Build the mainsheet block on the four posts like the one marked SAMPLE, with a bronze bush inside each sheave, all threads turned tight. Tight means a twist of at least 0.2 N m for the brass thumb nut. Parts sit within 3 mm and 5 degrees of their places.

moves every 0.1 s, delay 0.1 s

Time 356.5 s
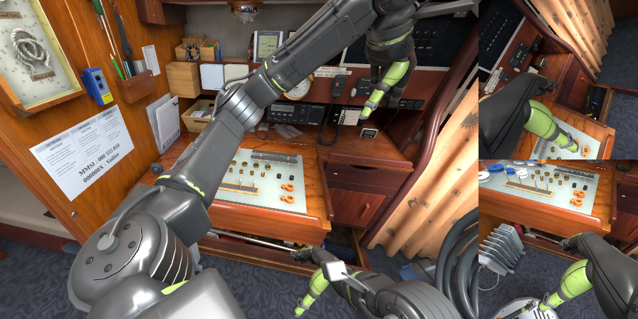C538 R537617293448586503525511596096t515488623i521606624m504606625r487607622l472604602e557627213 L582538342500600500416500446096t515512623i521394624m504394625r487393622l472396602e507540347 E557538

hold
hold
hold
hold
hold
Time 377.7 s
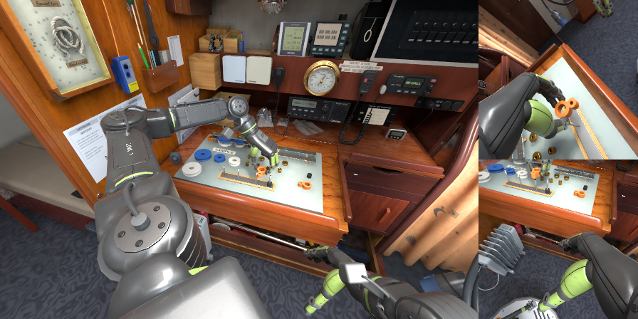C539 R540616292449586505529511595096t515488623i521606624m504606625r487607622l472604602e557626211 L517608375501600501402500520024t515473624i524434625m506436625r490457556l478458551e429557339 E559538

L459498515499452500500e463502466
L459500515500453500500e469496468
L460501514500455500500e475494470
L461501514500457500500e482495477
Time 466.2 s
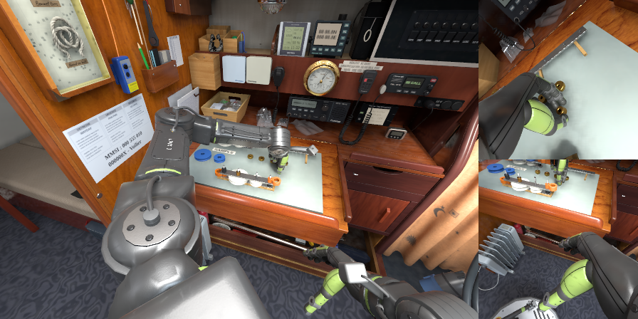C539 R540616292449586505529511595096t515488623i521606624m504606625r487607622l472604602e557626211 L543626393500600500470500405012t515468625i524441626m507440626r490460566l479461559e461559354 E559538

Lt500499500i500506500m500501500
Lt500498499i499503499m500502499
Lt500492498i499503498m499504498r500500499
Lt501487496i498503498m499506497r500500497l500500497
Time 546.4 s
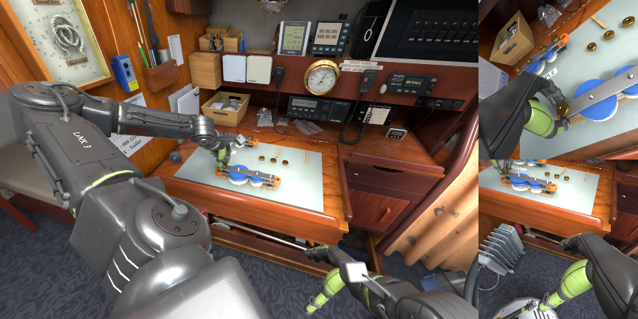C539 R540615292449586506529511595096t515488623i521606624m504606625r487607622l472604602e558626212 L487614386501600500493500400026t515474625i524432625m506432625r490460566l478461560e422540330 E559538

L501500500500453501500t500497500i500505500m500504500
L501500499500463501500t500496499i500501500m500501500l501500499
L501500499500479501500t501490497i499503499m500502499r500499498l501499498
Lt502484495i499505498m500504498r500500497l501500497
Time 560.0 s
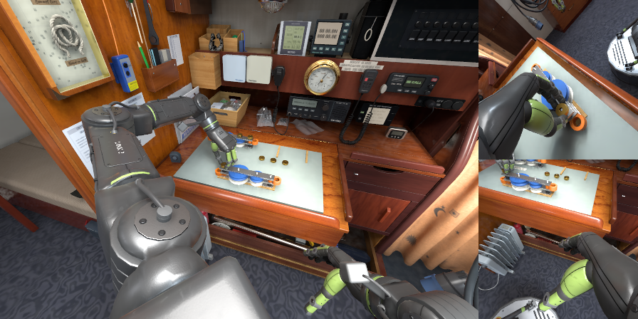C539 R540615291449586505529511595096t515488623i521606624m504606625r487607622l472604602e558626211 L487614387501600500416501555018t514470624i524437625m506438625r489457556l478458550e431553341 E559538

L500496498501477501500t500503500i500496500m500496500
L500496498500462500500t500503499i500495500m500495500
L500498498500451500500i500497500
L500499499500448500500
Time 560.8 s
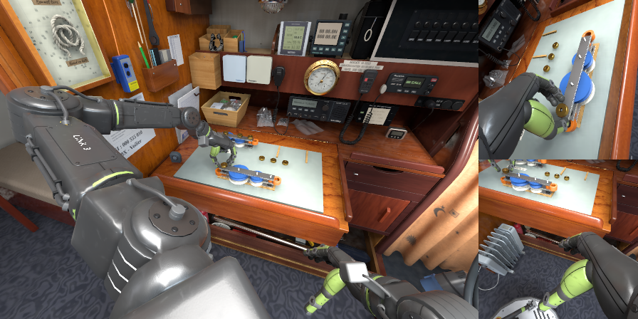C539 R540615292449586505529511595096t515488623i521606624m504606625r487607622l472604602e558626211 L487614387499600500415499447029t514475624i524431625m506431625r490459560l478460554e419534325 E559538

L502499499500475499500r500499503
L502499499500479499500i500499500r500500502l500500502e516473503
L501499499500480500500r500500502e511485503
L501499499500478500500r500501503
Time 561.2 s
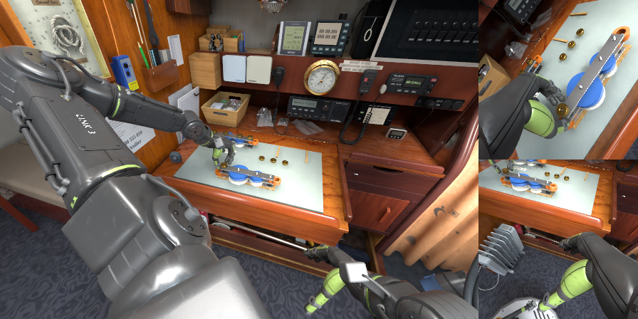C539 R540615292449586506529511595096t515488623i521606624m504606625r487607622l472604602e558626211 L487614386500600500437500422031t515476624i524430625m506430626r490459564l478460557e424523326 E559538

L501500499500473500500r500500501l501500502
L501499500500469500500r500501501
L501498501501459500500
L501498501501449500500l500501501
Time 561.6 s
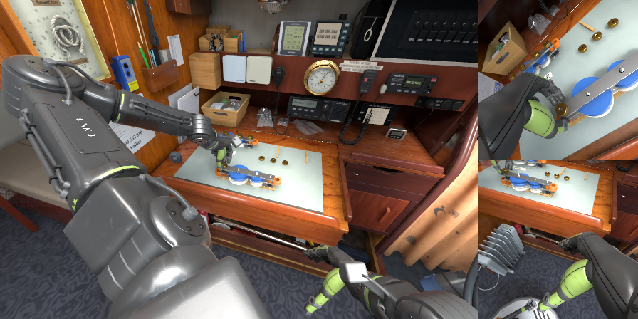C539 R540615292449586505529511595096t515488623i521606624m504606625r487607622l472604602e558626211 L487614386500600500479500402031t515476624i524430625m506430626r490460566l479460559e424529328 E559538

L501500500502447500500
L501502499502453500500t500497500i500502500m501503499
L501502499501469501500t500495500i500504500m501506499
L500502499t500495500i500504500
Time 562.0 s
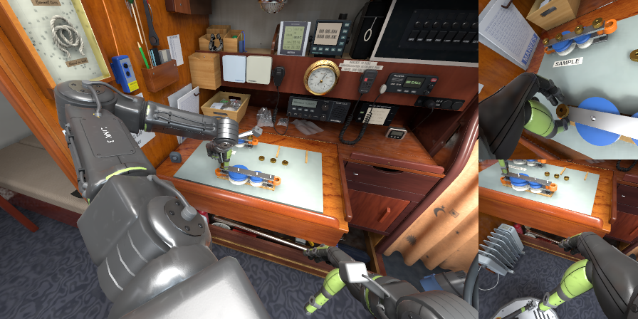C539 R540615292449586505529511595096t515488623i521606624m504606625r487607622l472604602e558626211 L487615386500600502544502410024t515473624i524433625m507434625r490460566l478461560e430541338 E559538

Lt500495500i500504500m500505500
Lt500501500i500504500
L500500498500501500500t500495499i500501500m500501500l501500499
L500500499500502500500t501490497i499502499m499503498r500500497l501500497
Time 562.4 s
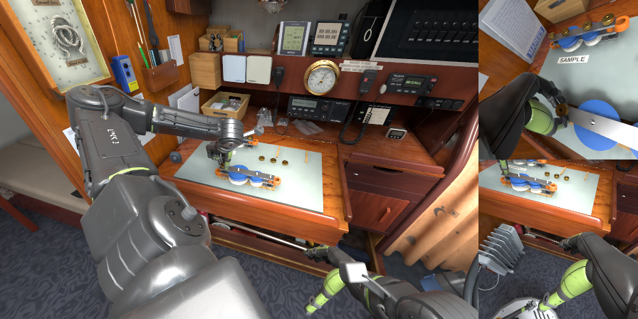C539 R540615292449586506529511595096t515488623i521606624m504606625r487607622l472604602e558626211 L487615387500600502544502410020t515472625i524436625m507436625r490460566l478461560e430541339 E559538

Lt500492497m499502498
Lt500492498i499502499m500503499r500500497
Lt500491498i500503499m500504499r500500497l501499497
Li500504499
Lt500489497i500505499m500505498r500500497
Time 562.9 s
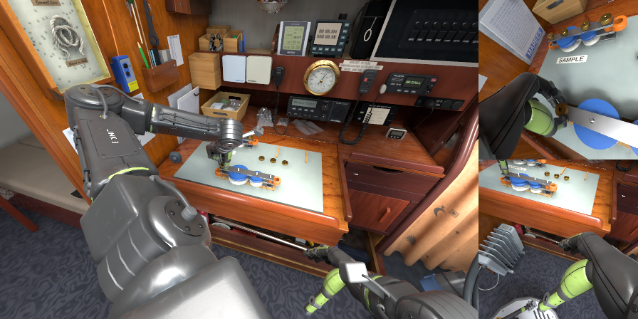C539 R540615292449586505529511595096t515488623i521606624m504606625r487607622l472604602e558626211 L487615386500600502543502410018t515470624i523436625m506437625r490460562l479461556e430541339 E559538

Lt501481494i499508498m500509497r500499497l500500498
L501499499500501500500t502476491i498510497m500511495l500500498
L501499499500506500500r500499497l500500498
L500499499500511500500t502476491i499511497m499511495l500499498
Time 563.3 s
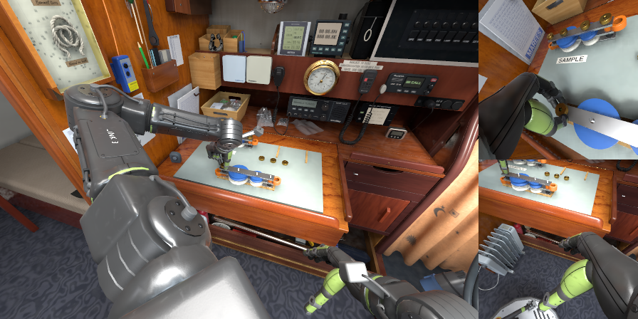C539 R540615292449586505529511595096t515488623i521606624m504606625r487607622l472604602e558626211 L487615386500600502540502408016t515469624i523437625m507438624r490460559l479460553e430540338 E559538

L500498499500513500500r500499498
L500498499500514500500t500476491
L500499499500515500500t500474490i498513496m500512495r500499499l500499499
L501499499500514500500t499470487i497515494m500513494r500499499
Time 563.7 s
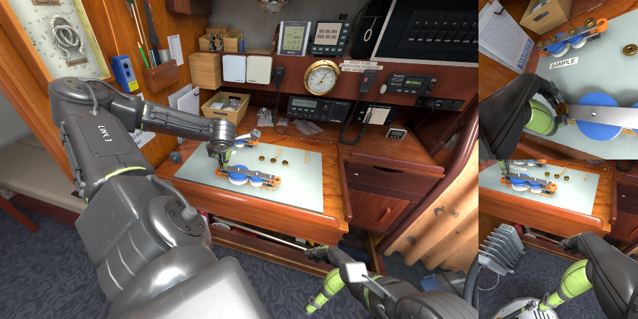C539 R540615292449586505529511595096t515488623i521606624m504606625r487607622l472604602e558626211 L487615386500600502520502402016t518468624i524437625m506439624r490459557l478459551e427536334 E559538

L501499499500510500500t500467485i497517493m500515493
Lr499498499
Lt499467485m499515493
L501498499
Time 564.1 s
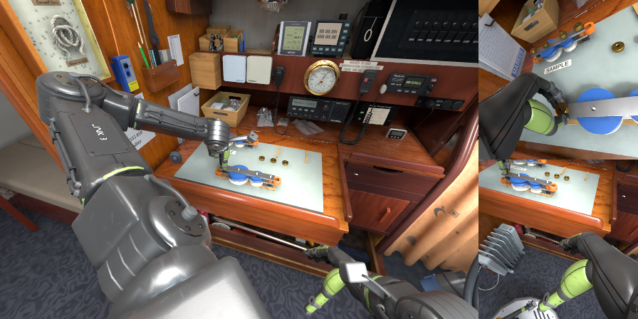C539 R540615292449586505529511595096t515488623i521606624m504606625r487607622l472604602e558626211 L487615386500600501512501401015t518468624i524437625m506439624r490457556l478458551e426534333 E559538

hold
L501499500500504500500
L500499500500510500500
L500498499500514500500
L500498499501514500500
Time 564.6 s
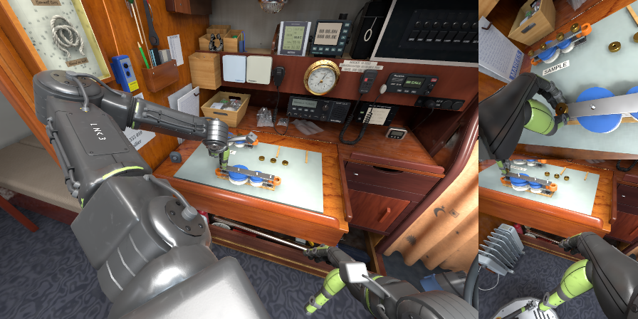C539 R540615292449586505529511595096t515488623i521606624m504606625r487607622l472604602e558626211 L487615386500600501503501400015t518468624i524437625m506439624r489457556l478458551e425532331 E559538

L501499500501510500500t498468485
hold
hold
hold
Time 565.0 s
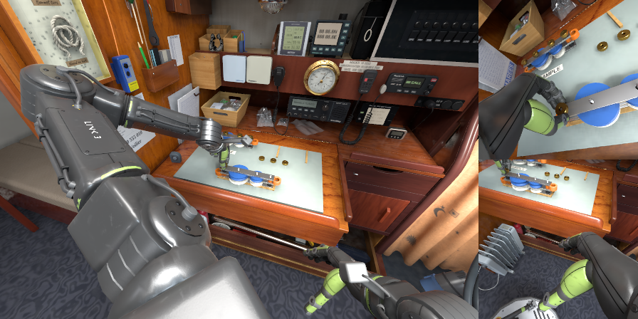C539 R540615292449586505529511595096t515488623i521606624m504606625r487607622l472604602e558626211 L487615386500600502492502400015t517468624i524437625m506439624r489457556l478458551e424531330 E559538

hold
Lt497468485
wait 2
L501499500500502500500
L501499500500508500500
L501499500500512500500
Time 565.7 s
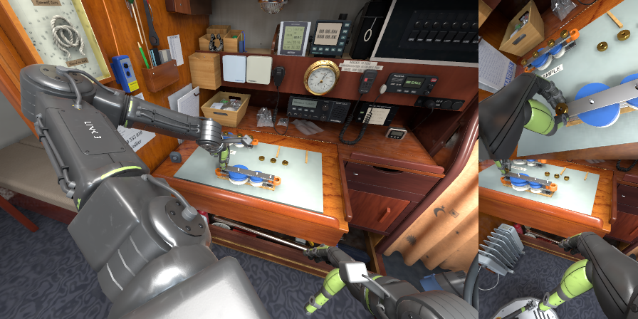C539 R540615292449586505529511595096t515488623i521606624m504606625r487607622l472604602e558626211 L487615387501600502489502401015t517468624i524437625m506439624r489457556l478458551e424530329 E559538

L501499500500514500500t496467485i497516494
L501498500500513500500
L501499500500508500500e498499497
hold
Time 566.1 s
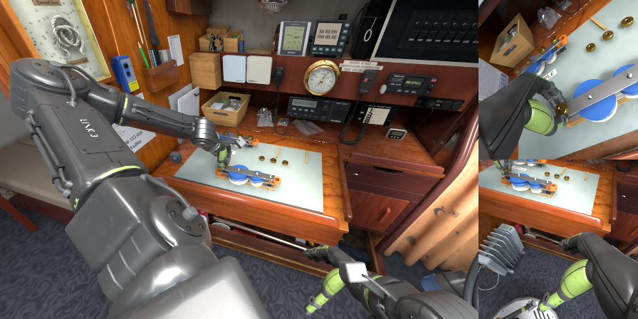C539 R540615292449586505529511595096t515488623i521606624m504606625r487607622l472604602e558626212 L487615387501600501472502404015t516468624i523437625m505439624r489457556l478458551e423528328 E559538

hold
hold
L501499500500502500500
L501499500500507500500
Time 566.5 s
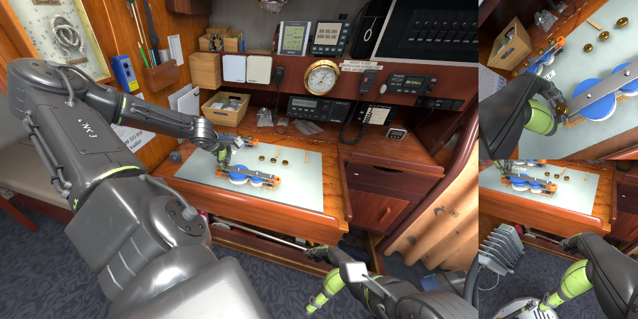C539 R540615292449586506529511595096t515488623i521606624m504606625r487607622l472604602e558626212 L487615387501600501470502405015t515468624i523437625m505439624r489457556l478458551e423528327 E559538

L501499500500512500500
L501499500500514500500
L501499500500513500500
hold
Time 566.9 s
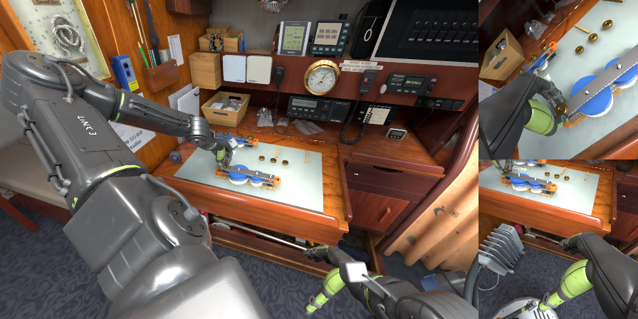C539 R540615292449586506529511595096t515488623i521606624m504606625r487607622l472604602e558626212 L487615387501600501454502411015t516468624i523437625m505439624r489457556l478458551e424525327 E559538

L501499500501503500500
hold
hold
L501499499500501500500t496467485
L501499499500504500500
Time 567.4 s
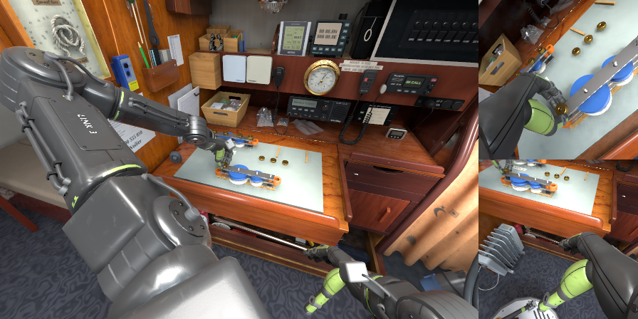C539 R540615292449586506529511595096t515488623i521606624m504606625r487607622l472604602e558626212 L487615387501600502452502412015t516468624i523437625m505439624r489457556l478458551e424524326 E559538

L501499500500506500500
hold
hold
L501499500500501500500t499471488i498515495m500513494
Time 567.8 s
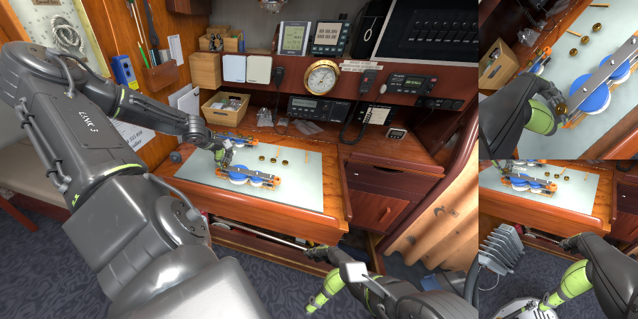C539 R540615292449586506529511595096t515488623i521606624m504606625r487607622l472604602e558626212 L487615387501600501448502415015t515468624i523437625m505439624r489457556l478458551e425523326 E559538

Lt497486496i499507498m500506498
Lt500501500i500499500m500499500
Lt499502500i500497500m500497500
L501499499t499504499i500495500m500495500
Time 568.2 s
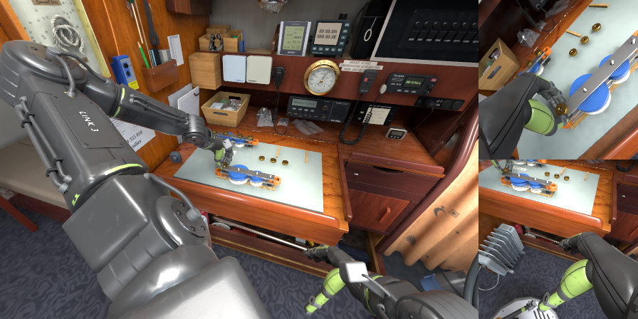C539 R540615292449586505529511595096t515488623i521606624m504606625r487607622l472604602e558626212 L487615387502600501447502415019t517471625i523436625m505438625r489457556l478458551e425523326 E559538

Lt498509499i500491500m500490500r500501502l500501501
Lt498509500i500494501m501492501r500502506l501502505
Lt499505501r500501504l500501504
Lr501503504l500500505
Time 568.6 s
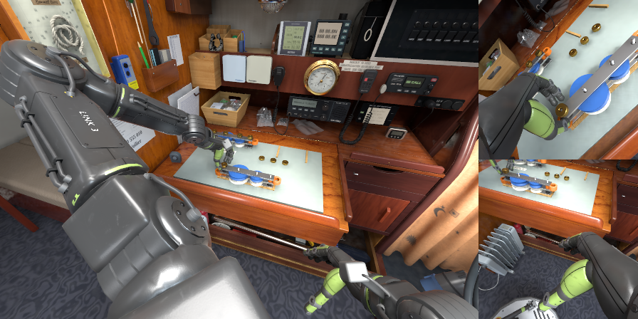C539 R540615292449586505529511595096t515488623i521606624m504606625r487607622l472604602e558626211 L487615387502600501447502415036t515479624i524428625m506429625r490458559l478460554e425522326 E559538

Lt500499500r501502504l501501504
L501498499t500499500l501501504
L501496499r500500502
L500495499r500500502
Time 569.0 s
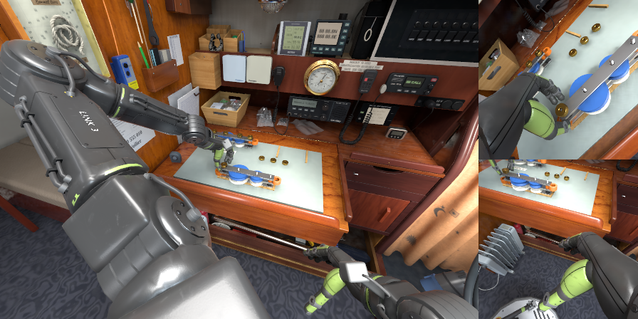C539 R540615292449586505529511595096t515488623i521606624m504606625r487607622l472604602e558626211 L487614387502600501447502415036t515479625i524428626m506428625r491460564l479461558e426522326 E559538

L500492499l500500501
L501489499
L501489499r499499501
L501491499
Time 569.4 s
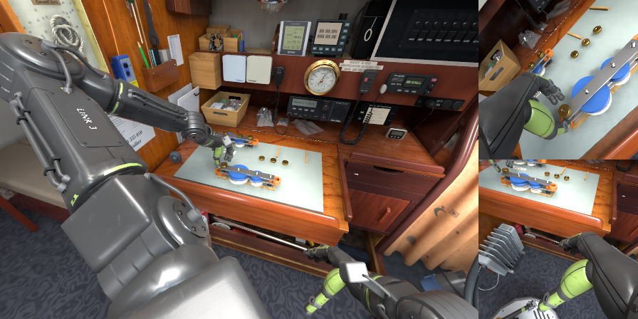C539 R540615292449586505529511595096t515488623i521606624m504606625r487607622l472604602e558626211 L487611387502600501447502415036t515479625i524428626m506428625r491461565l479461560e426519325 E559538

L501494499
L501497499
hold
hold
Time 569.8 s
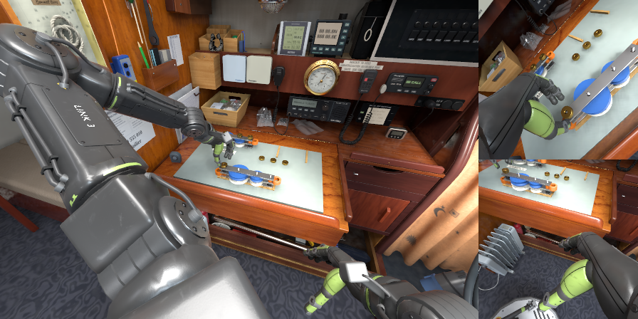C539 R540615292449586505529511595096t515488623i521606624m504606625r487607622l472604602e558626211 L487609387502600501447502415036t515479625i524428626m506428625r490460566l478461560e427518324 E559538

L507494504500497500500
L516490509500493500500
L527492516500491501500
L537495522500491501500
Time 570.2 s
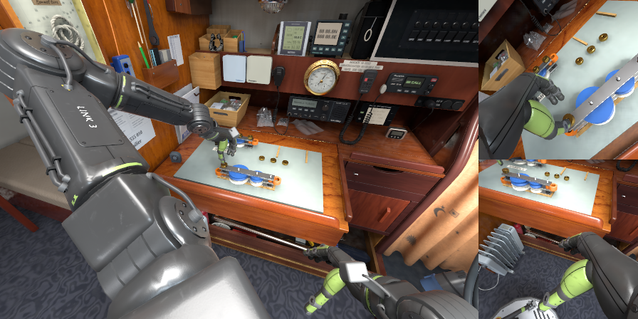C539 R540615292449586506529511595096t515488623i521606624m504606625r487607622l472604602e558626212 L493607391501600501454502411036t515479625i524428626m506428625r490460566l478461560e428521329 E559538

L544499527499490500500
L545503528500490500500
L543508526500490500500
L539511524501490500500
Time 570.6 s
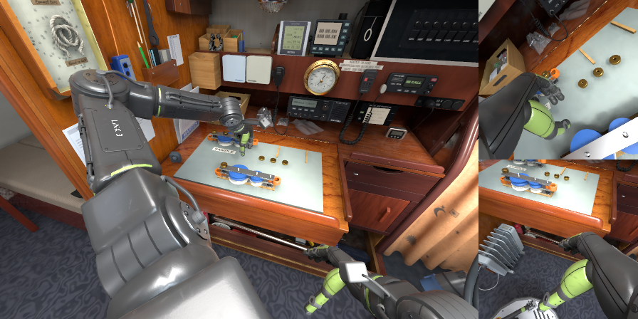C539 R540615292449586505529511595096t515488623i521606624m504606625r487607622l472604602e558626211 L512608402501600500467500405036t515479625i524428626m506428625r490460566l478461560e437542344 E559538

L535517522501490500500
L531524519500490500500e539575513
L523526513500491500500e534550506
L514521506501492501500e522527502
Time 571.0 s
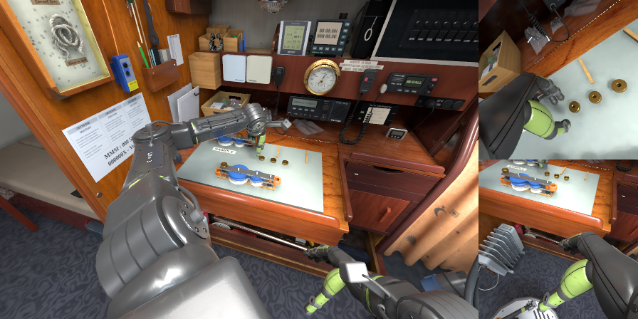C539 R540615291449586505529511595096t515488623i521606624m504606625r487607622l472604602e558626211 L525618410501600499482499402036t515479625i524428626m506428625r490460566l478461560e452573350 E559538

L505513501501495501500
L501503499501498500500
hold
L500498499
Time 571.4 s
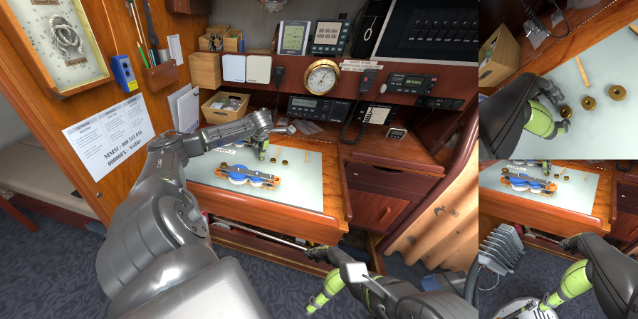C539 R540615292449586505529511595096t515488623i521606624m504606625r487607622l472604602e558626211 L526622411500600499487499401036t515479625i524428626m506428625r490460566l478461560e454576350 E559538

hold
L500501499
L500505499
L500508499
L500509499
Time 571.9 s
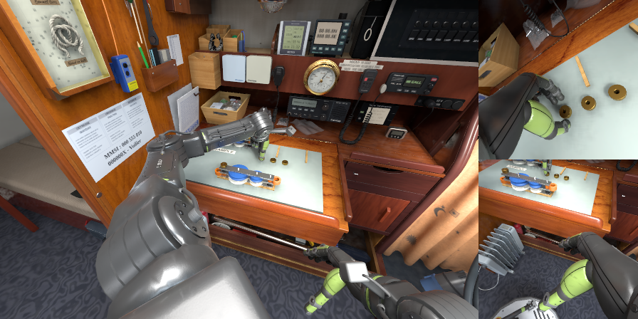C539 R540615292449586505529511595096t515488623i521606624m504606625r487607622l472604602e558626211 L526623411500600499487499401036t515479625i524428626m506428625r490460566l478461560e454577350 E559538

L500505499
L500501499
hold
Lt500494500i500506500m500505500
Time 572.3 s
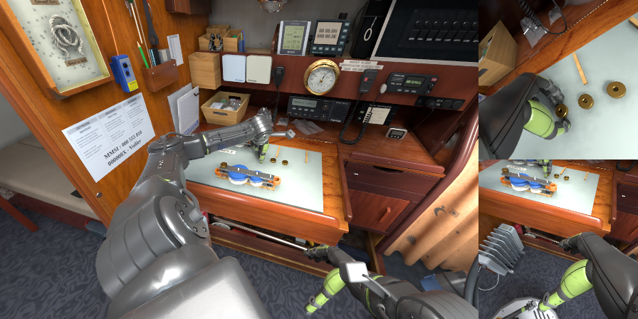C539 R540615292449586505529511595096t515488623i521606624m504606625r487607622l472604602e558626211 L526626411500600500487500401036t515479625i524428626m506428625r490460566l478461560e455577350 E559538

hold
Lt500494500i500506500m500505500
Lt500495500i500506500m500505500
Lt500495500i500506500m500505500
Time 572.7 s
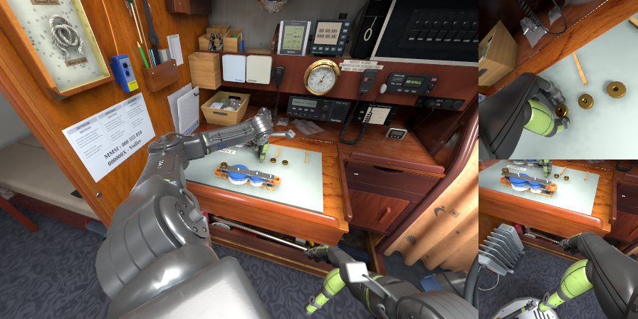C539 R540615292449586505529511595096t515488623i521606624m504606625r487607622l472604602e558626211 L526626411500600500487500401023t515472625i524435626m506434625r490460566l478461560e455577350 E559538

Lt500495500i500506500m500505500
Lt500500499i500501500m500506500
Lt501494499i500504499m500502499
Lt501489497i499506498m500503498r500500498l501500498
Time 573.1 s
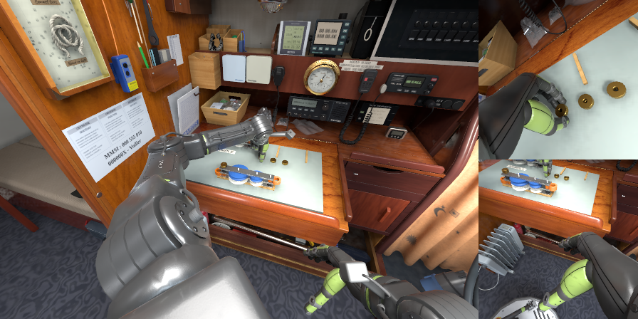C539 R540615292449586505529511595096t515488623i521606624m504606625r487607622l472604602e558626211 L526626411500600500487500401019t515472625i524438626m506438626r490460566l478461560e455577350 E559538

Lt501486497i499506498r500500497
Lt501489497l501500497
Lm500504498r500500497l501500497
Lr500500497
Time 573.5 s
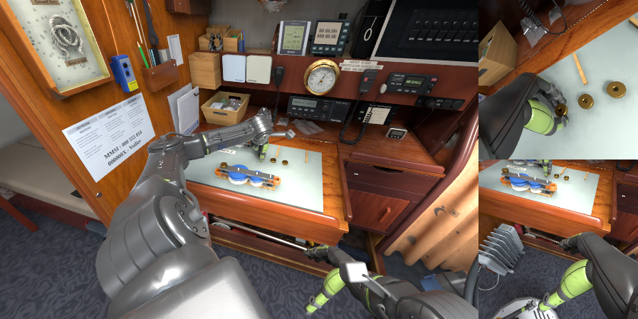C539 R540615292449586505529511595096t515488623i521606624m504606625r487607622l472604602e558626211 L526626411500600500487500401018t514470625i524438626m506437625r490460563l479461557e455577350 E559538

Lt502489497l500500498
Lr500500497l500500498
Ll500500498
Li499507498r500499497l500499498
L499498498t502488497m499505498l500499498
